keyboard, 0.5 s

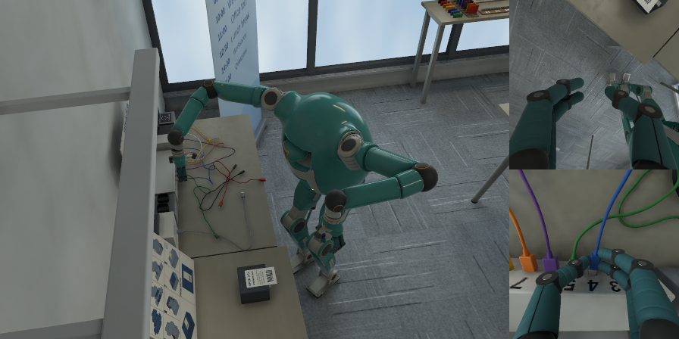R -421 1515 1566, -3 100 -6, 29 -5 -96, 9, tips 0 -13 145, 12 13 146, -12 13 146. L 199 1326 1003, -4 100 4, -63 -5 78, 30, tips 0 24 145, 12 -23 146, -12 -23 146. Base. Camera 2312, -3 69 73, 100 5 0

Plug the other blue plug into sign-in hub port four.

R> a10 r1 s1 i1 x9 thumb 0 5 -3 index 0 -4 -1 middle 0 -3 -1 L> x1
